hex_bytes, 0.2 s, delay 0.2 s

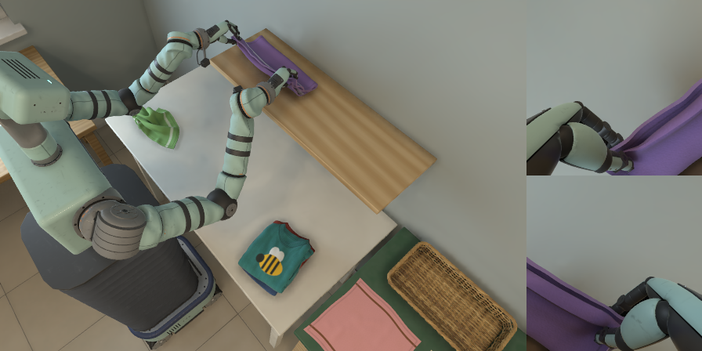R 85 800 815, 48 70 53, 54 -71 45, 4, tips 14 28 106, 20 44 106, 3 44 106. L -82 800 1005, 62 69 37, -54 72 -45, 4, tips 12 -26 107, 18 -42 106, 3 -43 107. Base. Camera 1276, 0 86 51, 100 0 0

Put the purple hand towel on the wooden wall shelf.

80177C7FF8407F9804FFF80080080080080080080080080080388A7FE7B47FD7FAFFF800800800800800800800800800800800800
